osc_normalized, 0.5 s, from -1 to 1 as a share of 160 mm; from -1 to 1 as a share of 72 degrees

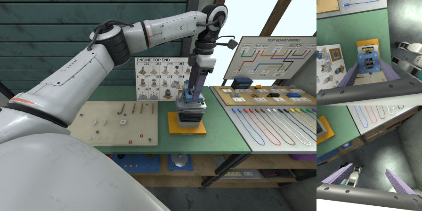R 405 -302 298, 0 0 -100, 0 -100 0, 128. L 560 139 229, 0 0 -100, -83 -56 0, 76. Base. Head 34 42. Camera 139 47 505, 62 42 -67, 56 -83 0

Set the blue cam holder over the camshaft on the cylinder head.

[0.000, 0.000, 0.000, 0.000, 0.000, 0.000, -1.00, -0.001, -0.003, -0.090, 0.002, -0.003, 0.000, -0.03, 0.000, 0.000, 0.000, 0.000, 0.000]
